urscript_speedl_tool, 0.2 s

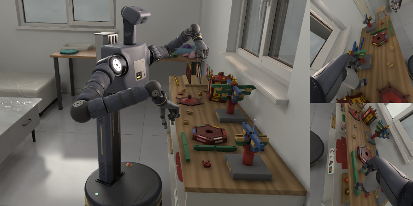R 84 543 1178, 16 98 -12, 61 0 80, 24, tips 15 20 124, 15 74 125, 6 43 74, -10 40 66, -22 39 60. L 304 364 1789, 0 100 1, -48 -1 88, 20, tips 15 -23 124, 15 -71 125, 6 -44 74, -10 -40 66, -21 -39 60. Base. Camera 694, 1 35 94, 100 -3 0

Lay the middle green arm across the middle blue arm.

speedl(in_tool([-0.140, 0.153, 0.104, -0.16, -0.15, -0.67]), a=5) # right
rq_move(191) # right
set_thumb([0.000, 0.000, 0.000]) # right
set_index([0.000, 0.000, 0.000]) # right
set_middle([0.000, 0.000, 0.000]) # right
set_ring([0.000, 0.000, 0.000]) # right
set_little([0.000, 0.000, 0.000]) # right
speedl(in_tool([0.000, 0.000, 0.000, 0.00, 0.00, 0.00]), a=5) # left
rq_move(203) # left
set_thumb([0.000, 0.000, 0.000]) # left
set_index([0.000, 0.000, 0.000]) # left
set_middle([0.000, 0.000, 0.000]) # left
set_ring([0.000, 0.000, 0.000]) # left
set_little([0.000, 0.000, 0.000]) # left
set_base([0.000, 0.000, 0.00])
